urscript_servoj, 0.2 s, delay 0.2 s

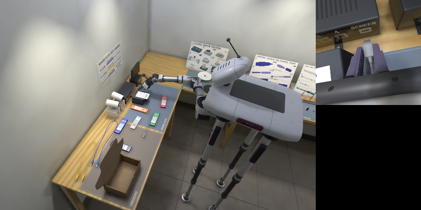R joints 68 90 -97 86 -98 41 13, 908 -223 59, 67 11 -73, 15 -99 -1, 19. Torso joints 589. Base. Camera 148 1035 1276, 29 -65 -70, -89 -45 6
servoj([1.1883, 1.5679, -1.6860, 1.4933, -1.7158, 0.7193, 0.2292])
rq_move(211)
set_torso([0.589])
set_base([0.000, 0.000, 0.0000])

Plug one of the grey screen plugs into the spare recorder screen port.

servoj([1.1236, 1.5563, -1.6870, 1.4112, -1.7198, 0.7110, 0.2089])
rq_move(255)
